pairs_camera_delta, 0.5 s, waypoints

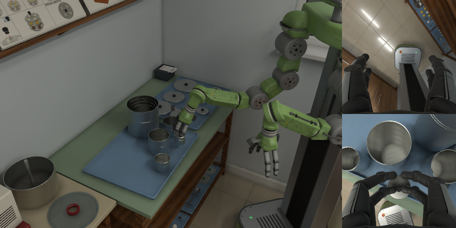R 29 92 1745, -42 74 52, 4 -56 83, 6, tips 19 -11 130, 18 11 131, -18 12 133, -18 -13 133. L 385 200 1402, -1 83 56, -27 -54 80, 126, tips 18 74 147, 18 -74 147, -18 -74 147, -18 74 147. Base. Camera 1177, 1 -83 -56

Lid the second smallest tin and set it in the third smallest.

R: position x=-30 y=-32 z=-83 rotation rx=+0.0 ry=+2.1 rz=+1.1 grip=+1 thumb thumb_x=+0 thumb_y=+0 thumb_z=+0 index index_x=+0 index_y=+1 index_z=+0 middle middle_x=+0 middle_y=-20 middle_z=-17 ring ring_x=+0 ring_y=+21 ring_z=-17 | L: position x=+0 y=+0 z=+0 | base forward=+0 left=+0 turn_left=+0.0
